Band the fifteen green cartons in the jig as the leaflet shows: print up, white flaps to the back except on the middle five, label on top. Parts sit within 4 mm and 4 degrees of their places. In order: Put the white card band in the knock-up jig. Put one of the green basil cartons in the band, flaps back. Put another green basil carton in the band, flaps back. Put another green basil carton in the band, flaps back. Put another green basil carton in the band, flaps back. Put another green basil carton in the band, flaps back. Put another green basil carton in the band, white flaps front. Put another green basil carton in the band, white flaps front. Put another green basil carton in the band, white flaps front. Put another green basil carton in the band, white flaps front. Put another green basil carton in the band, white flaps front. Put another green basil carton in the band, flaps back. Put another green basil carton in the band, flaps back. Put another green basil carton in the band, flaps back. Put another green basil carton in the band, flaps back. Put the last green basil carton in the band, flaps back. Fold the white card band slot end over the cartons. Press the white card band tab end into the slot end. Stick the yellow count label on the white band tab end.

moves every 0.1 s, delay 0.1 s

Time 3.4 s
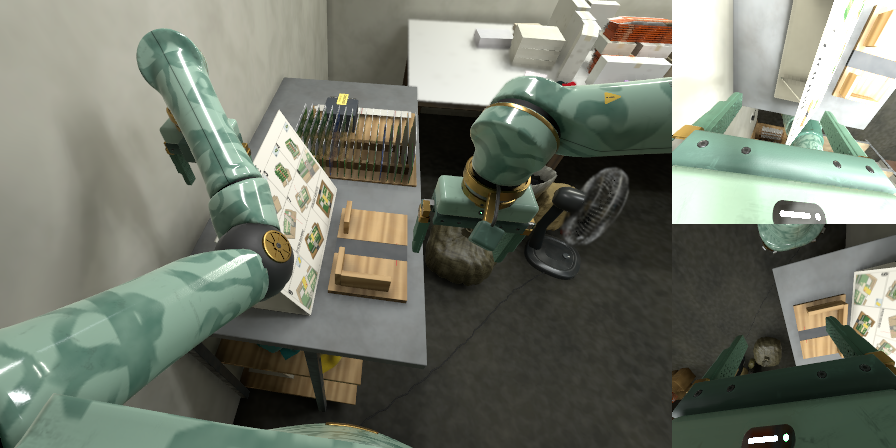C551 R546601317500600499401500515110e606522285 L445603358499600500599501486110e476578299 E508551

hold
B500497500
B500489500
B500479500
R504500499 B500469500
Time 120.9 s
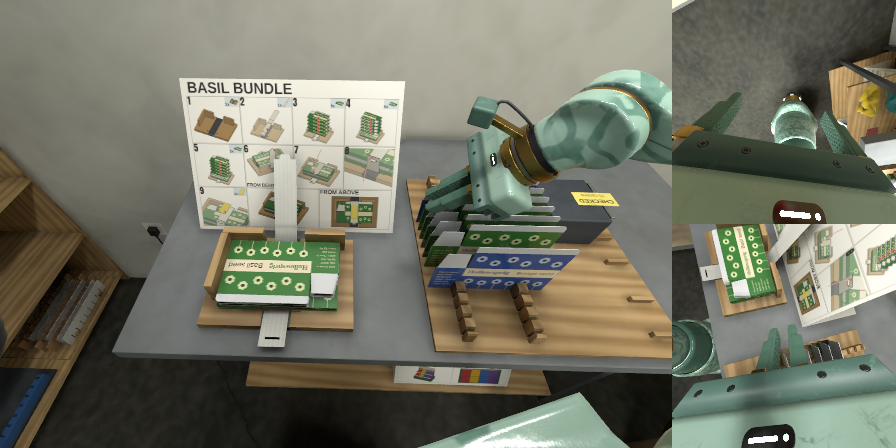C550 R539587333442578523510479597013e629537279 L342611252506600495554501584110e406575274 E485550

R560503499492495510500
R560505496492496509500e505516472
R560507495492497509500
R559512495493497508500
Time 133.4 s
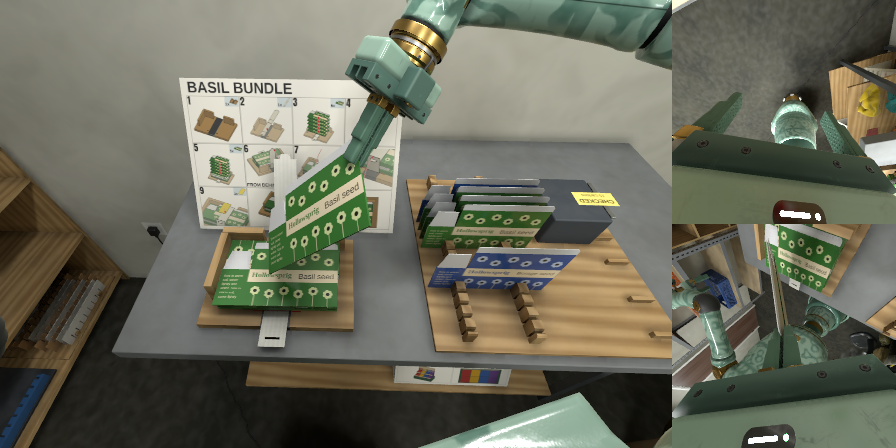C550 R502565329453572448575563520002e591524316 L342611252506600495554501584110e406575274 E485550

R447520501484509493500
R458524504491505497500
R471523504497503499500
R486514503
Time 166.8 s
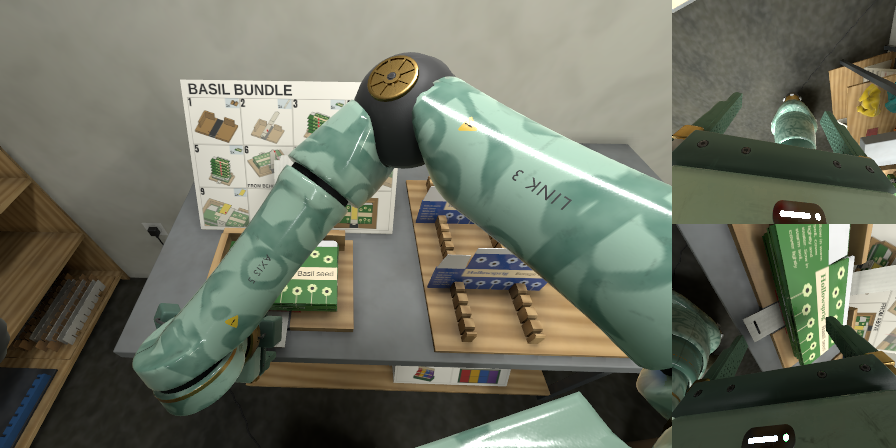C550 R474622302513583554502445584110e515536311 L342612252506600495554501584110e406575274 E485550

R501511501
R500508502501500500500
R500504506
R501498510
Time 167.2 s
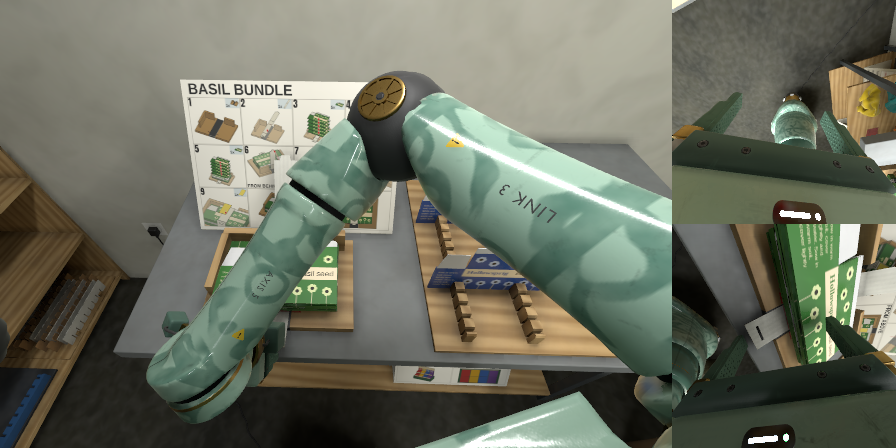C550 R474626303512582557502443582110e514540310 L342612252506600495554501584110e406575274 E485550

R501490508
R500484505
R500482505
R501482508
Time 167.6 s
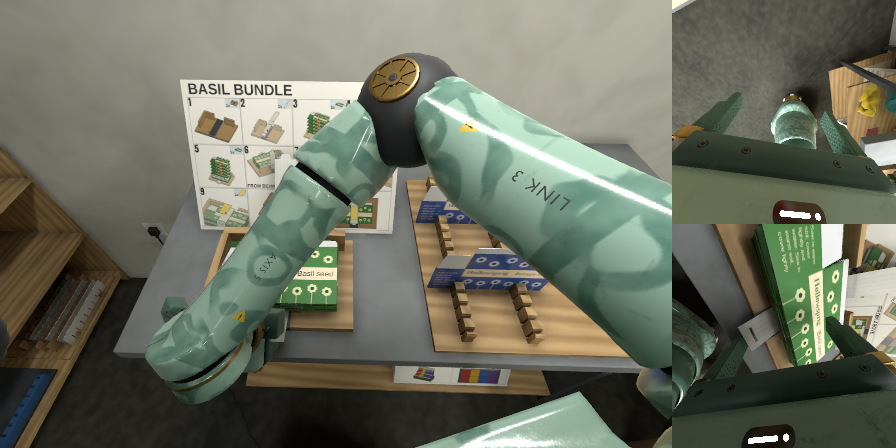C550 R475621307512582556502443582110e516537312 L342612252506600495554501584110e406576274 E485550

R501485512
R501489515
R501495517
R500501517
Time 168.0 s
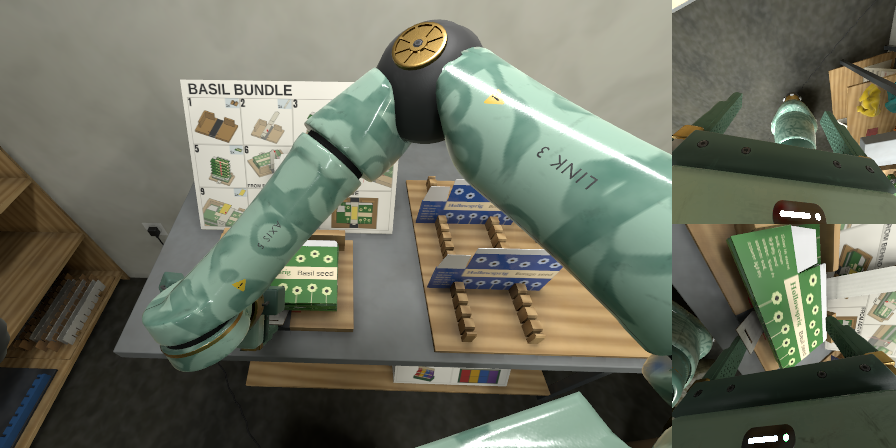C550 R475616312512582556502443582110e519531313 L342612252506600495554501584110e406576274 E485550

R500505516
R501507513
R501507510
R501505508
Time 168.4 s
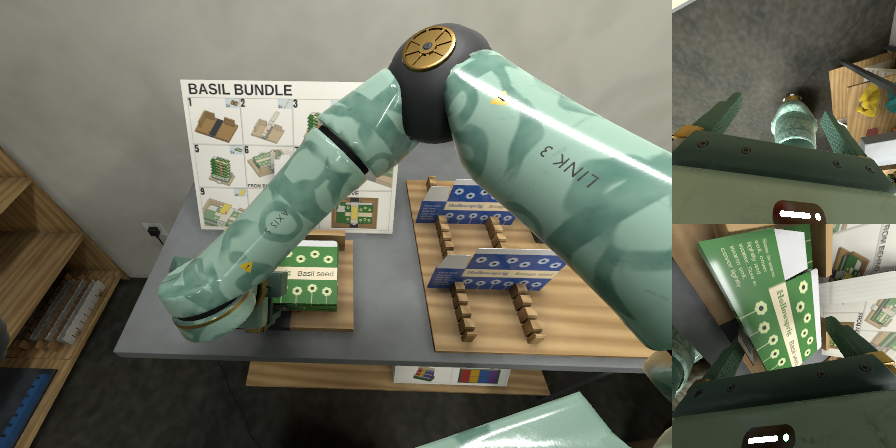C550 R475618319512582556502443582110e522533315 L342612252506600495554501584110e406575274 E485550

R501503505
hold
R500498494
R500495486
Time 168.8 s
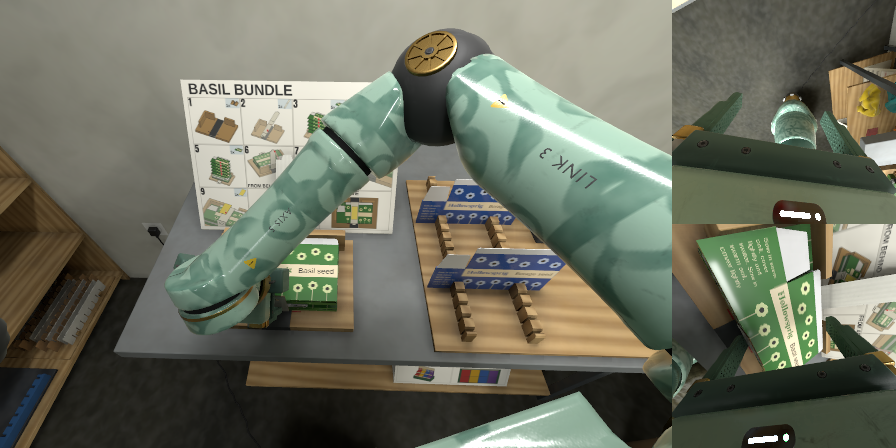C550 R475619320512582556502443582110e523534316 L342612252506600495554501584110e406576274 E485550

R499490478
R499485474
R500479477
R502476485499500501500
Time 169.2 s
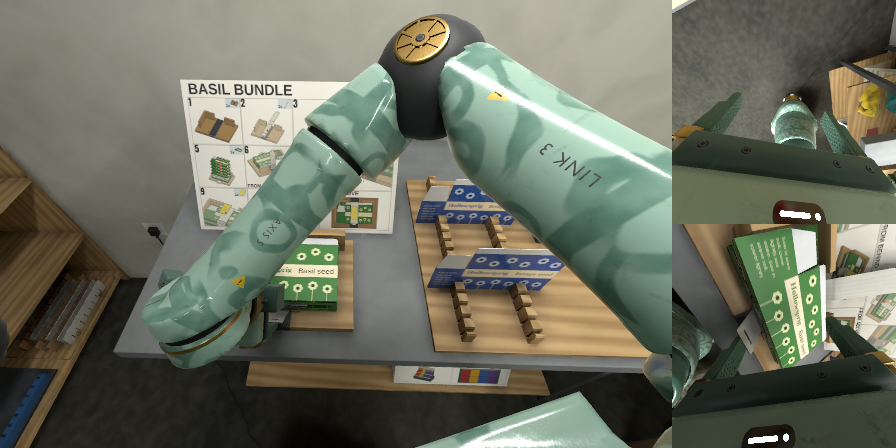C550 R475614311512582557502443582110e519531314 L342612252506600495554501584110e407576274 E485550

R509481504492500510500
R517490521485500520500e579509534
R522495529481499524500
R523496530480499525500
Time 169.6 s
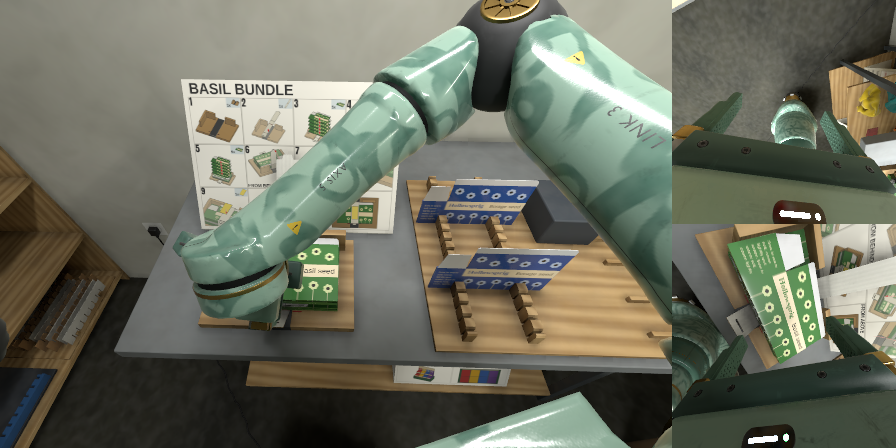C550 R479607314495590543512458590110e535528320 L342612252506600495554501584110e407575274 E485550

R521496528480499525500
R520497527481499524500
R520498527481500524500
R520499527481500525500
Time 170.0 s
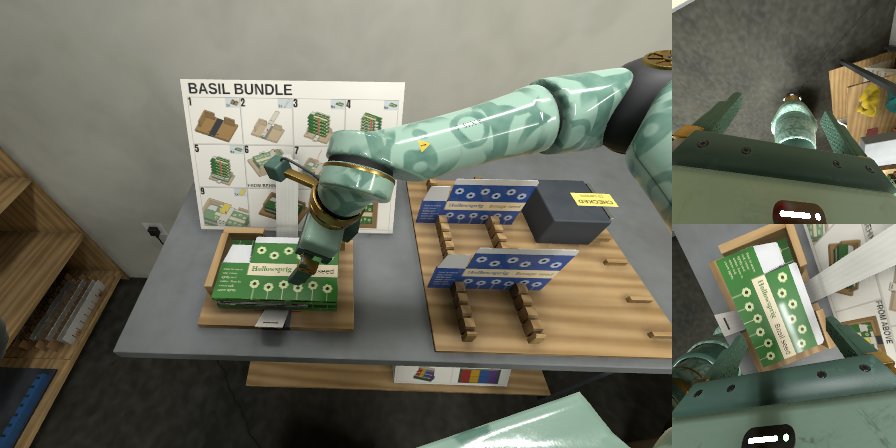C550 R488605326461591515520492598110e577541322 L342612252506600495554501584110e406575274 E485550

R519499528481499526500
R514500528481499525500
R501507528481500525500
R489515527482500524500
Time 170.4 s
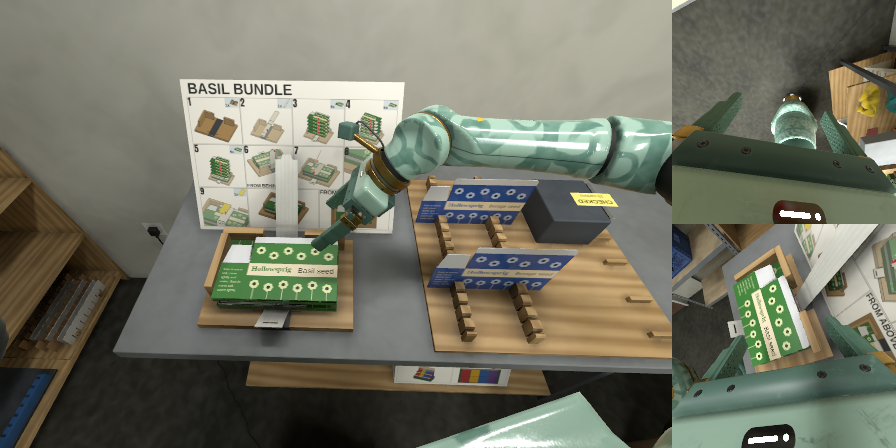C550 R494605338430571491516527595110e597552313 L342612252506600495554501584110e406575274 E485550

R482518521486500519500
R480516512491500513500
R480512504
R479508499499500502500
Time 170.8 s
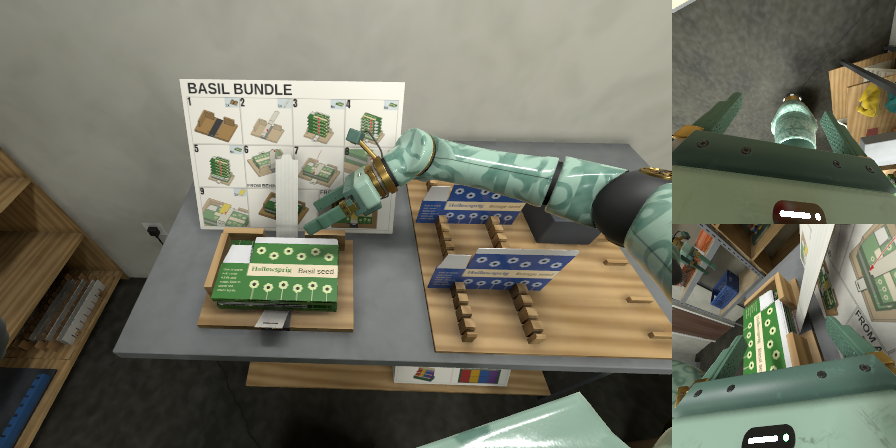C550 R487612346415549480507547588110e589567312 L342612252506600495554501584110e406575274 E485550

R479506498
R480505498
R483504498
R487503498
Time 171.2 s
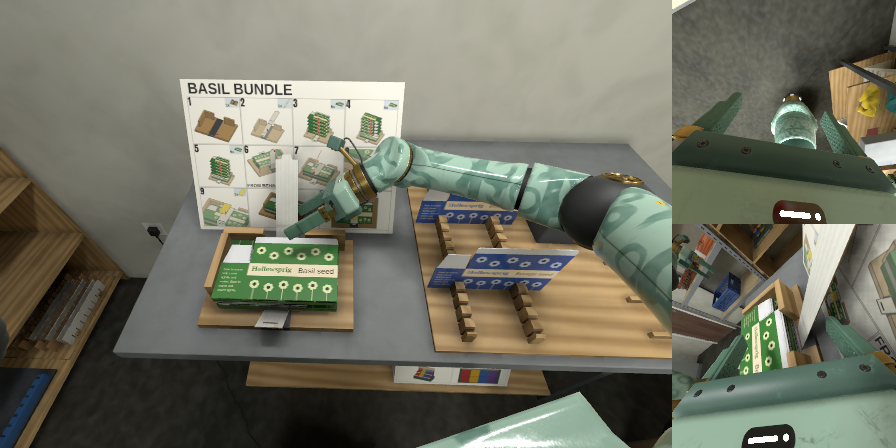C550 R479615345415549480506548588110e582571313 L342612252506600495554501584110e406575274 E485550

R493501499
hold
hold
hold
R500490496502498497500
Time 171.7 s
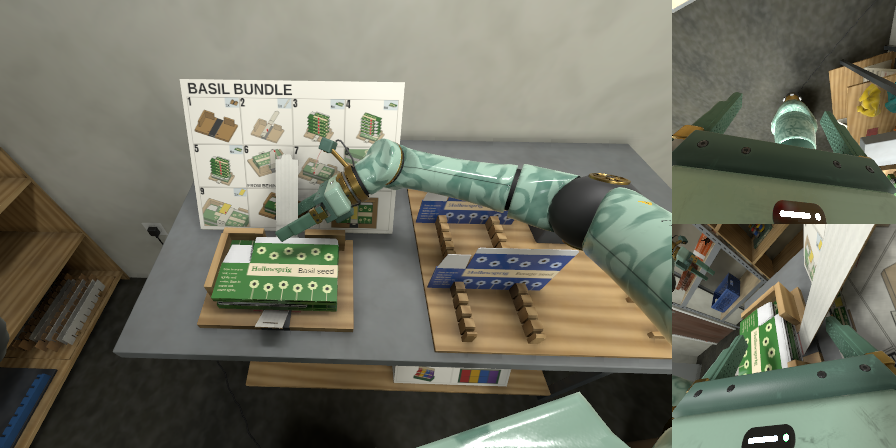C550 R476615345415549480506547588110e579571314 L342612252506600495554501584110e406575274 E485550

R499479493505496494500
R499470490509494491500
R499465486511493489500
R499466480513494487500
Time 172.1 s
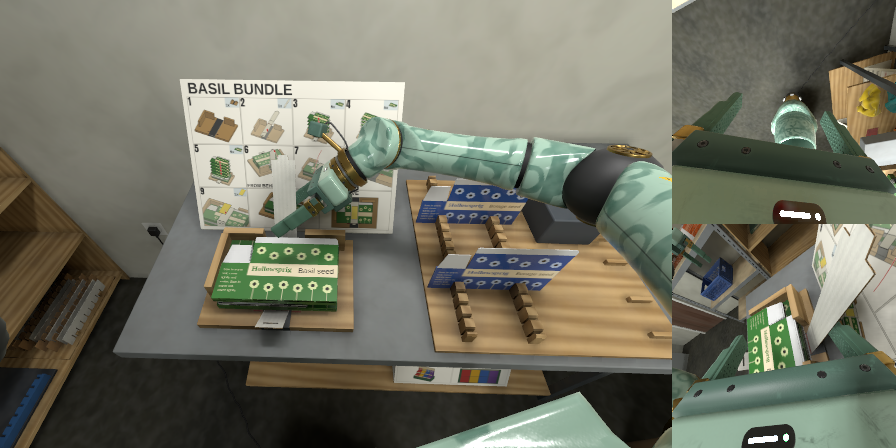C550 R475603341423561480504536593110e581559318 L342612252506600495554501584110e406575274 E485550

R499471475515495485500
R499476473516496484500
R499482472517497483500
R499493473517498483500
